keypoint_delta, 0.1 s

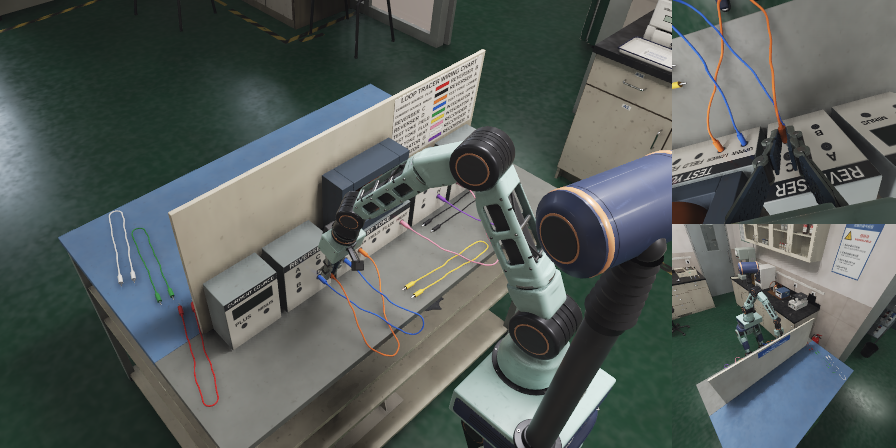R -15 1137 982, -20 96 21, -75 -1 -67, 11. Base. Camera 2096, 0 70 71, 100 0 0

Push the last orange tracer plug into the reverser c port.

R499500502493500492509501506
